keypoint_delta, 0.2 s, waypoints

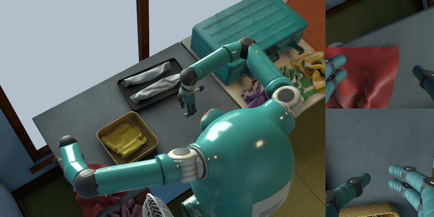R 137 1552 951, 2 100 -4, 52 -4 -86, 26, tips 0 -22 145, 12 21 146, -12 21 147. L -338 1648 698, -1 100 -1, -17 1 99, 97, tips 0 58 146, 12 -57 147, -12 -57 147. Base. Camera 2466, 2 85 52, 100 -2 0

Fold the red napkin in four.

R500500500498500504502500496t500499500i500500500m500500500 L501493502514501481486499515t500492500i500512500m500511500 B500500500
